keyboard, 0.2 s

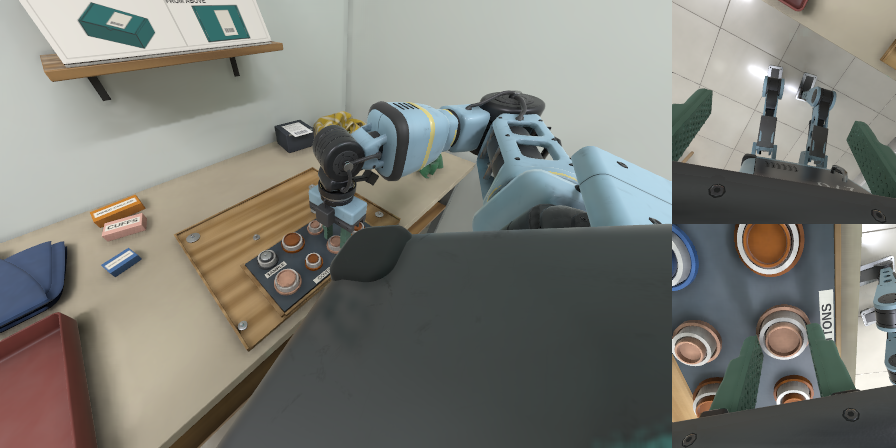R 1 386 337, -1 100 0, 76 1 -65, 37. L -240 116 -82, 0 100 0, 51 0 86, 110. Base. Head -60 45. Camera 436, 0 71 70, 100 0 0

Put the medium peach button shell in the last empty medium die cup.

R> z6
